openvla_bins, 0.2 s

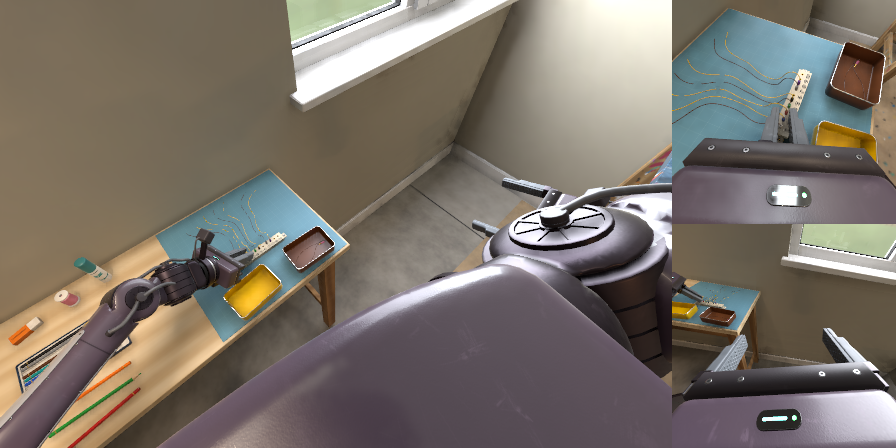R 322 -40 583, -67 -38 64, 64 -73 24, 110. L -233 78 739, 38 -18 91, 87 42 -28, 13. Base. Camera 689, 0 -55 -83

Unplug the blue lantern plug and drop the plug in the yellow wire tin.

128 128 128 128 128 128 255 128 128 128 128 128 128 0 128 128 128
